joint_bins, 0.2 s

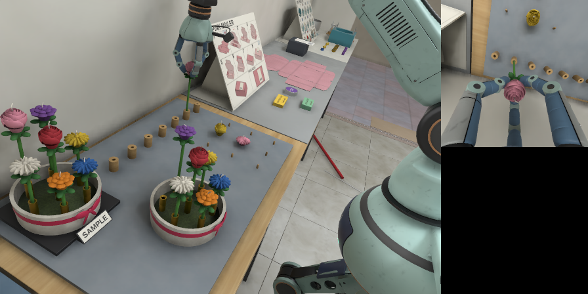R joints 14 39 66 2 65 -90, 588 -145 175, 1 0 -100, 25 97 0, 21, tips 0 -18 146, 16 9 147, -17 10 146. Torso joints 249. Base. Camera 186 638 512, 26 -79 -55, -89 -42 18

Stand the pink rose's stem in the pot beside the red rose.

128 126 126 128 132 128 11 128 128 128 128 128 128 128 128 128 128 128 128 128
